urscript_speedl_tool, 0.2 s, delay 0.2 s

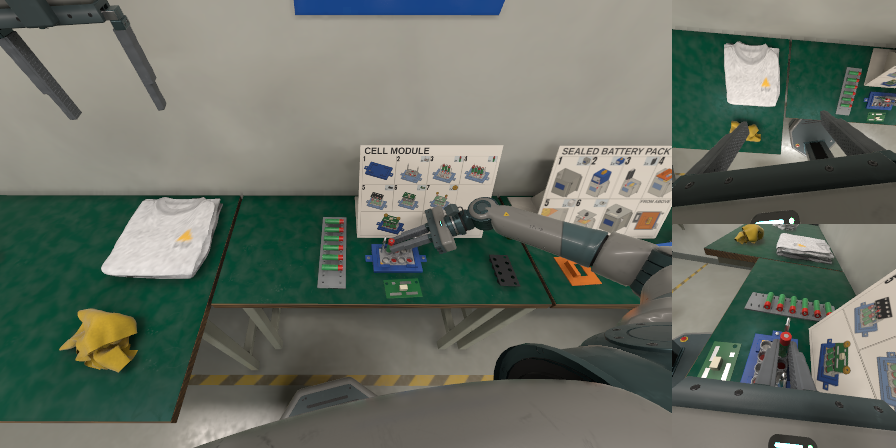R 178 674 437, -82 57 0, 0 0 100, 17. L -379 232 436, 0 100 0, 98 0 22, 128. Base. Camera 1532, 0 79 61, 100 0 0

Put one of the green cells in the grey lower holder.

speedl(in_tool([-0.003, 0.000, -0.002, 0.00, 0.00, 0.00]), a=5) # right
rq_move(192) # right
speedl(in_tool([0.000, 0.000, 0.000, 0.00, 0.00, 0.00]), a=5) # left
rq_move(0) # left
set_base([0.000, 0.000, 0.00])
